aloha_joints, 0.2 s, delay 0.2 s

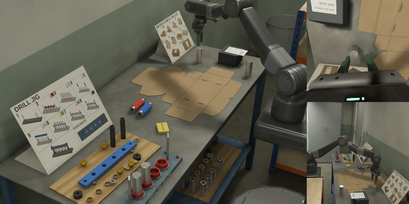R joints 29 67 31 0 82 -39, 666 -404 142, 0 1 -100, -18 98 1, 47. Torso joints 490. Base. Camera -193 1710 1147, 41 -75 -53, -88 -48 0
[0.499, 1.163, 0.549, 0.004, 1.435, -0.678, 0.43, 0.490, 0.000, 0.000, 0.000]

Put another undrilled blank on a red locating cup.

[0.513, 1.210, 0.487, 0.002, 1.444, -0.690, 0.43, 0.490, 0.000, 0.000, 0.000]
